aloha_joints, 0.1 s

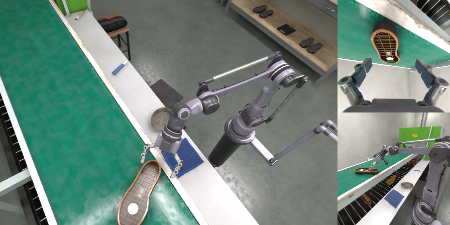R joints 12 6 99 29 61 -49, 541 -14 372, 56 31 -77, -49 87 0, 106. Camera 689 157 1115, -36 -39 -84, -82 57 9
[0.214, 0.108, 1.734, 0.507, 1.071, -0.853, 1.00]

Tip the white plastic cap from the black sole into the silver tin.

[0.256, 0.185, 1.822, 0.607, 1.076, -0.964, 1.00]
